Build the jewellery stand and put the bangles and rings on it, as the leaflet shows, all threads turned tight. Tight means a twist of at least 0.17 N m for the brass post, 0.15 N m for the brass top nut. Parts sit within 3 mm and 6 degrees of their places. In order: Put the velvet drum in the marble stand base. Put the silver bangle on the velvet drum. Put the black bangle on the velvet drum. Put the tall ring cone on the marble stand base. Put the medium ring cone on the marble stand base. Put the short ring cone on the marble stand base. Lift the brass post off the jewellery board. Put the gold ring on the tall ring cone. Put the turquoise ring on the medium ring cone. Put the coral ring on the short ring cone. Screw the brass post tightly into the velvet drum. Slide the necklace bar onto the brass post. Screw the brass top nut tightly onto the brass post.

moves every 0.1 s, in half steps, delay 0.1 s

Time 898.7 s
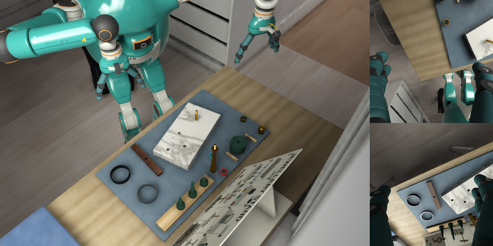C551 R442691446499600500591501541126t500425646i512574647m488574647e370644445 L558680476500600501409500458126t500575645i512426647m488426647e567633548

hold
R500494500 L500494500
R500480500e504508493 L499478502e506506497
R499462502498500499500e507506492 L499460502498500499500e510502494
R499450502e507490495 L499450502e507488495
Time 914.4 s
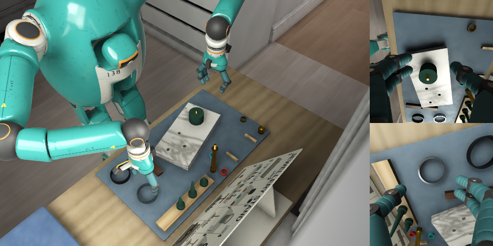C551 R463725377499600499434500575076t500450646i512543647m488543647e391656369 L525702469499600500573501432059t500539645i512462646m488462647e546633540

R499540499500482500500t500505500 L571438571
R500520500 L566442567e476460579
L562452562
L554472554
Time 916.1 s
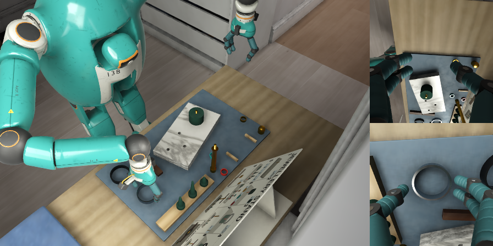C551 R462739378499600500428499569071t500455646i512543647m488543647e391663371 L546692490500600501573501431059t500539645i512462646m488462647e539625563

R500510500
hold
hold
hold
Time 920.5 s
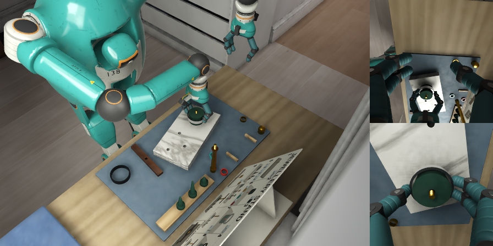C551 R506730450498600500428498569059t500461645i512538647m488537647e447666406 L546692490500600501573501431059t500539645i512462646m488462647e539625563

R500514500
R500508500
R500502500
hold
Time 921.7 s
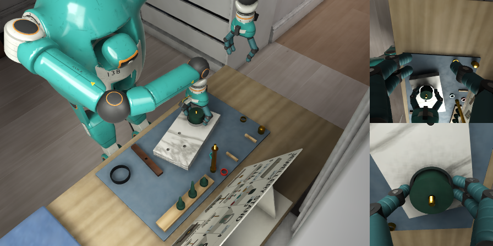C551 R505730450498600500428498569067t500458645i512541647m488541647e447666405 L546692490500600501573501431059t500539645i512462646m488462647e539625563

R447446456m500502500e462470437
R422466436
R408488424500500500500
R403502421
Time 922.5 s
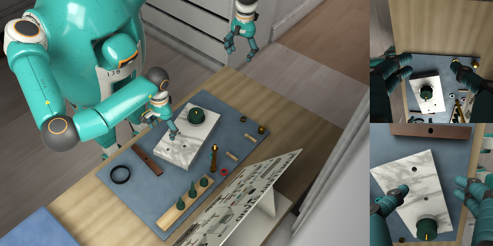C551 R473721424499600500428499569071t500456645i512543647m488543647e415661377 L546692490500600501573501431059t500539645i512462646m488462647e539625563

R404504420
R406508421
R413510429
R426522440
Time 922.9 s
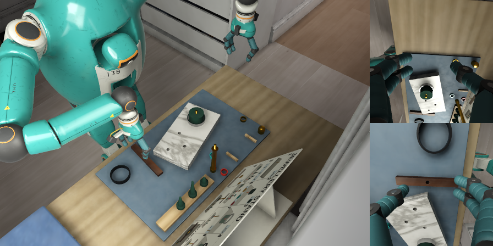C551 R451722407500600500428500570071t500456645i512543647m488543647e388657369 L546692490500600501573501431059t500539645i512462646m488462647e539625563

R446532455
R469536474
R488532490
R497518497
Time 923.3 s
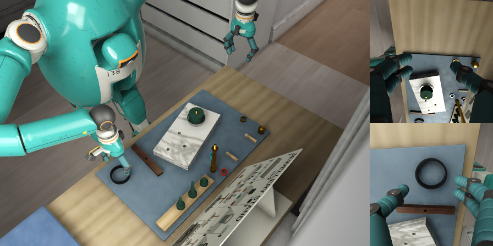C551 R439728397499600500428499569071t500456645i512543647m488543647e372655369 L546692490500600501573501431059t500539645i512462646m488462647e539625563

hold
hold
hold
hold
R501514499
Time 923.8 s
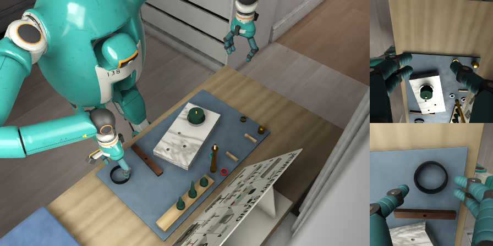C551 R438731396499600500428499570071t500456645i512543647m488543647e372656369 L546692490500600501573501431059t500539645i512462646m488462647e539625563

R501528499
R500536500
R499536501
R500530500
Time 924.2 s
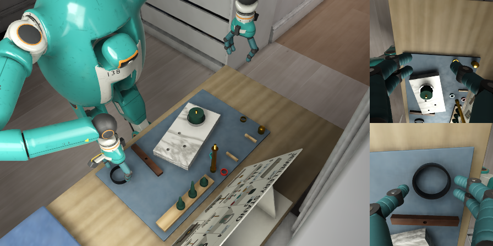C551 R438737396499600500428499570071t500456645i512543647m488543647e372659370 L546692490500600501573501431059t500539645i512462646m488462647e539625563

R501520501499500499500
R500512500
R500504500
hold
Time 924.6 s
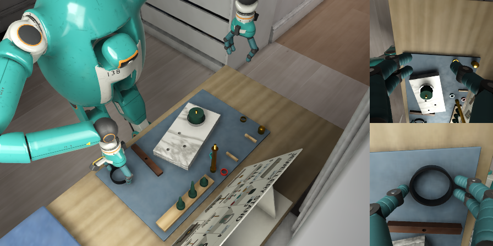C551 R439740396499600500428500570071t500456645i512544647m488543647e372662370 L546692490500600501573501431059t500539645i512462646m488462647e539625563

hold
Rt500505500i500495500m500495500
hold
R500500500500498500500t500505500i500495500m500495500
Rt500505500i500495500m500495500
Rt500506500
Rt500519497i500485498m500486498
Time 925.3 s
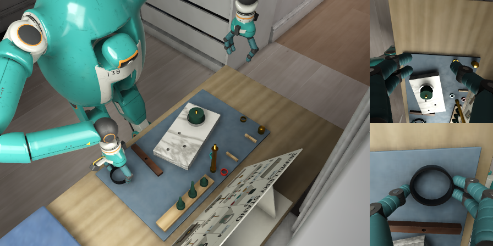C551 R439740397499600500428500569062t500460646i512540647m488539647e373661370 L546692490500600501573501431059t500539645i512462646m488462647e539625563

Rt500531491i500476495m500476495
R500496500t500534489i500473494m500473494
R504478504t500534489i500472493
R512458510t500531491i500473494m500474494
R536448529t500529492i500475495m500476495e544484494
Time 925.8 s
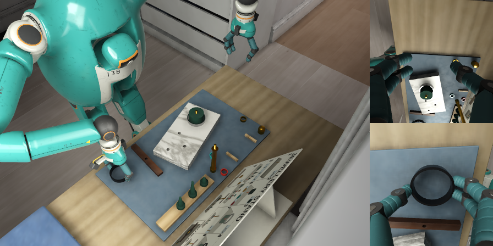C551 R439737397499600500428500569059t500463645i512539647m488538647e373661370 L546692490500600501573501431059t500539645i512462646m488462647e539625563

R561448549t500527492i500476495m500477495
R579456565t500526493i500477495m500478495
R590464574i500477496m500478496
R596466577t500525494i500478496m500479496
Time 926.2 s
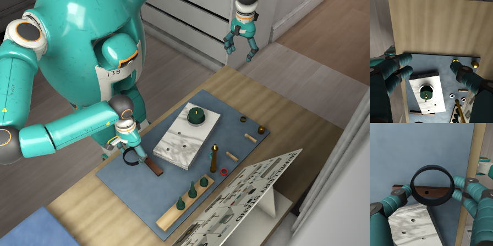C551 R453727408499600500428500569059t500462645i512539647m488538646e387660369 L546692490500600501573501431059t500539645i512462646m488462647e539625563

R594468579501500501500
R594468579
R593468577
R593468577
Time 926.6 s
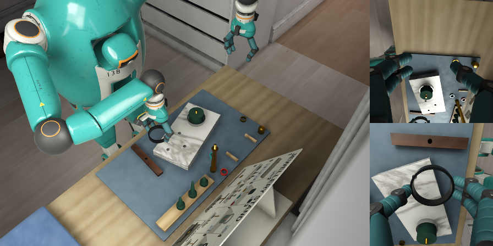C551 R475720425498600500428499569059t500462645i512539647m488538646e415662377 L546692490500600501573501431059t500539645i512462646m488462647e539625563

R593470577
R590472574
R585478568
R572494558
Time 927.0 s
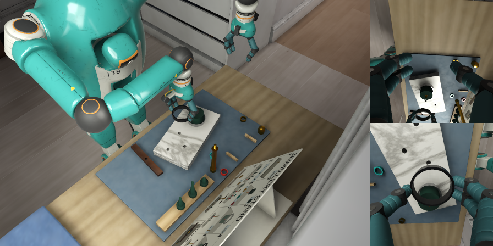C551 R495713441498600500428499569059t500462645i512539647m488538646e437659391 L546692490500600501573501431059t500539645i512462646m488462647e539625563

R556512547
R533524526
R515528510
R504518502
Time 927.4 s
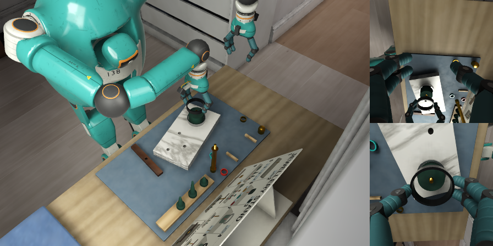C551 R506716450498600500428499569059t500462645i512539647m488538646e448659403 L546692490500600501573501431059t500539645i512462646m488462647e539625563

R500506500
hold
hold
R499514499
R499526499
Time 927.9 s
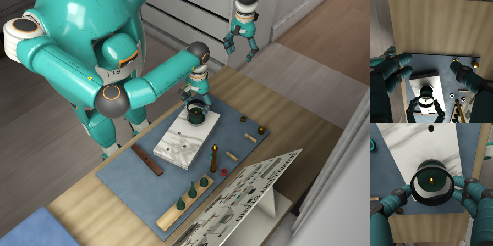C551 R506718450499600500428499569059t500462645i512539647m488538646e448661404 L546692490500600501573501431059t500539645i512462646m488462647e539625563

R500532500
R501530501
R500532500
R500530500
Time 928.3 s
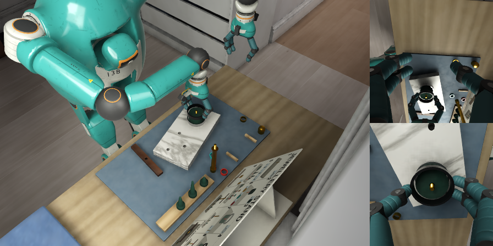C551 R506724450499600500428499569059t500462645i512539647m488538646e448663404 L546692490500600501573501431059t500539645i512462646m488462647e539625563

R500524500
R500518500
R500510500
hold
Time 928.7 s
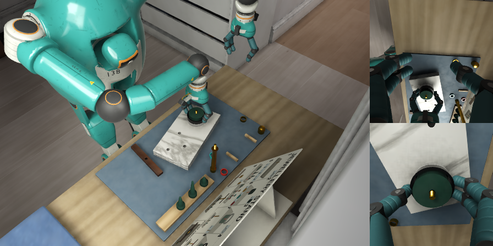C551 R506730450499600500428499569059t500462645i512539647m488538646e447666405 L546692490500600501573501431059t500539645i512462646m488462647e539625563

hold
Rt500519496i500483497m500484497
Rt500507499i500494499m500495499
Rt500499500i500501500m500501500
R501498499t500498500i500502500m500502500
R500482500t500497500i500503500m500503500
R500466500t500496500i500504500m500504500
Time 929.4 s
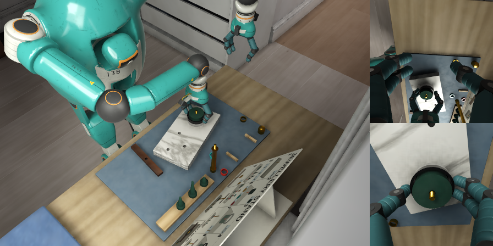C551 R506728450499600500428499569065t500459645i512542647m488540646e447666405 L546692490500600501573501431059t500539645i512462646m488462647e539625563

R500460500t500495500
R500462500t500497500i500501500
R500476500
hold
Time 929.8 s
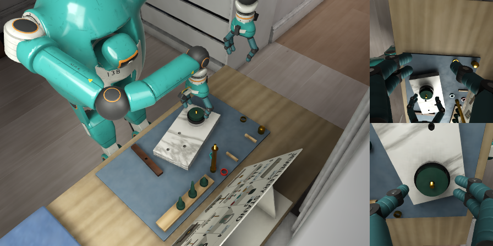C551 R506721450499600500428499569071t500455645i512544647m488543646e448662404 L546692490500600501573501431059t500539645i512462646m488462647e539625563

hold
hold
R500480492t500509500i500492500m500491500
R498460477t500512500i500488500m500488500e495472483
R496458446t500512500i500488500m500488500e482468464
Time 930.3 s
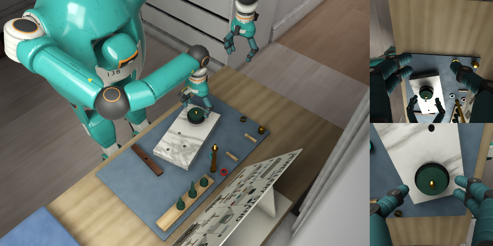C551 R506720449499600500428499569069t500457645i512543647m488542646e448661403 L546692490500600501573501431059t500539645i512462646m488462647e539625563

R493466415501500501500t500512500i500488500m500488500
R494478390504500504500t500511500i500488500m500488500
R493484377504500504500t500511500i500488500m500489500
R490490374503500503500t500507499i500494499m500494499
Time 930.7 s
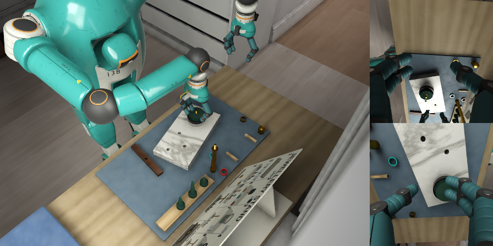C551 R504712432498600501428497569038t500472645i512528647m488527647e441656394 L546692490500600501573501431059t500539645i512462646m488462647e539625563

R492490375503500503500t500502500i500498500m500498500
R492488372503502503500t500506499i500495499m500495499
R492490375t500516494i500487496m500487496
R491492378500500503500t500503500i500498500m500498500
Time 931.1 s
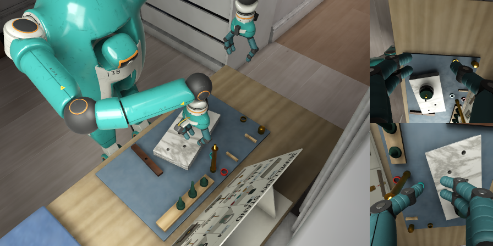C551 R502709404495600504428494569025t500479645i512521646m488521646e432653385 L546692490500600501573501431059t500539645i512462646m488462647e539625563

R493496385501500504500t500496502m500502501
R495508405
R496524429501500501500i500503501
R497532459
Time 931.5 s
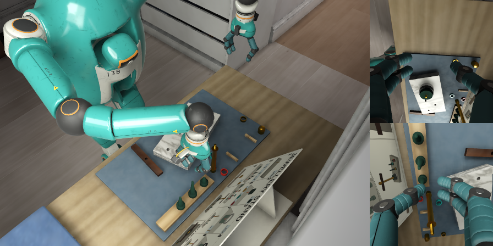C551 R500710378493600506429491569021t500481645i512518646m488518646e430652384 L546692490500600501573501431059t500539645i512462646m488462647e539625563

R498530483t500499500
R502518496
hold
hold
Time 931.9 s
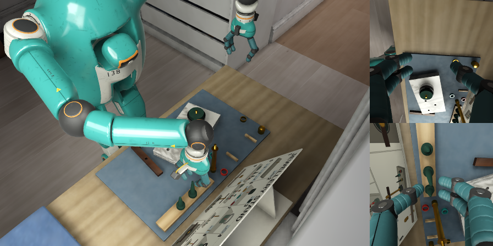C551 R500715374493600506428490569022t500480645i512519646m488519646e431654384 L546692490500600501573501431059t500539645i512462646m488462647e539625563

R499500501
hold
hold
R500516500
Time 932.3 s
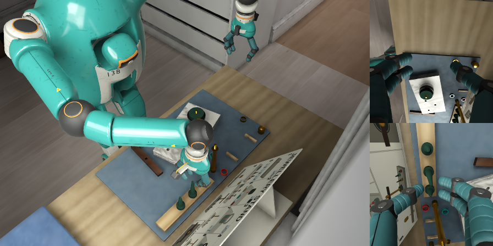C551 R499715374493600506428490569022t500480645i512519646m488519646e431654384 L546692490500600501573501431059t500539645i512462646m488462647e539625563

R500534500
R501552501
R503560500e508522512
R500560500
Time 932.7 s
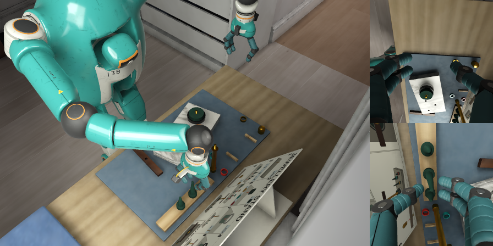C551 R500724374493600506429490569022t500480645i512519646m488519646e432658386 L546692490500600501573501431059t500539645i512462646m488462647e539625563

R500550500
R500540500
R500528500
R500512500
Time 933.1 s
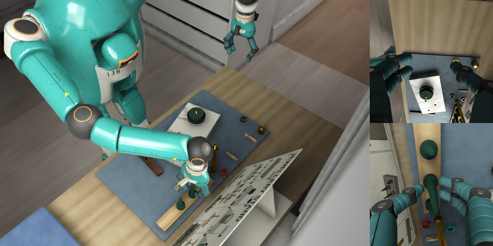C551 R499734374493600506429490569022t500480645i512519646m488519646e433663388 L546692490500600501573501431059t500539645i512462646m488462647e539625563

R500504500
hold
hold
Rt500504500i500497500m500497500
Rt500505500i500496500m500496500
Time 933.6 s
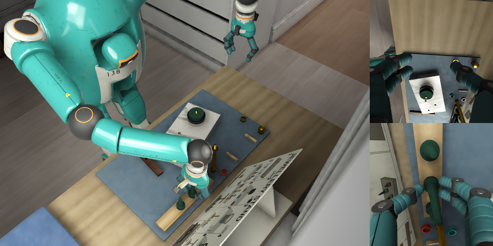C551 R499735374493600506428490569022t500480645i512519646m488519646e433663388 L546692490500600501573501431059t500539645i512462646m488462647e539625563

Rt500505500i500496500
Rt500505500i500496500m500496500
R500498500t500504500i500496500m500496500
R500494500i500496500m500496500
